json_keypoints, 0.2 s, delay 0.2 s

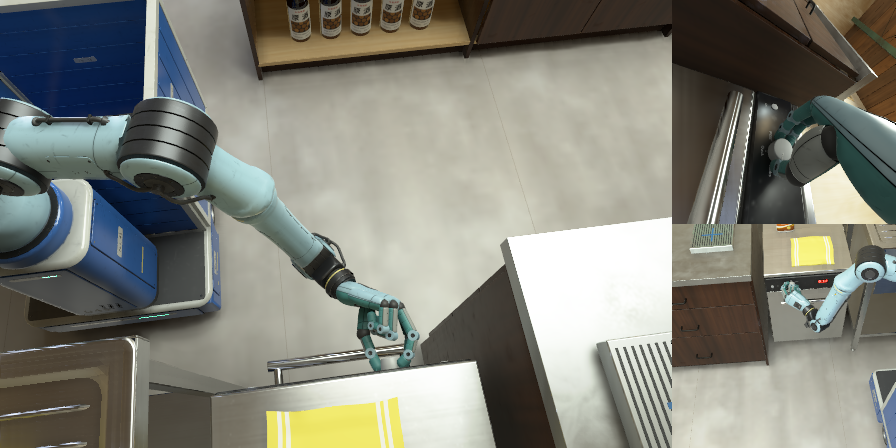R 626 720 648, 100 1 -1, 0 92 39, 30, tips 17 31 148, 30 78 149, 8 79 149, -12 51 67, -26 49 61. Camera 707 613 1554, -38 4 -93, 13 99 -1
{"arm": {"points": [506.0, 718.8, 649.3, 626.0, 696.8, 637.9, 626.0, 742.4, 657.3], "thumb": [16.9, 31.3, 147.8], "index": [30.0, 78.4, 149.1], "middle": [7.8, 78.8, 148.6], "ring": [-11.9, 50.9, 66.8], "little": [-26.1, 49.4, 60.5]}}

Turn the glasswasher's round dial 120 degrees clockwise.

{"arm": {"points": [506.0, 719.8, 647.5, 626.0, 704.7, 638.6, 626.0, 734.5, 656.8], "thumb": [24.7, 68.4, 133.7], "index": [24.9, 58.5, 142.1], "middle": [7.0, 62.2, 141.7], "ring": [-11.9, 50.9, 67.1], "little": [-25.4, 49.0, 60.8]}}
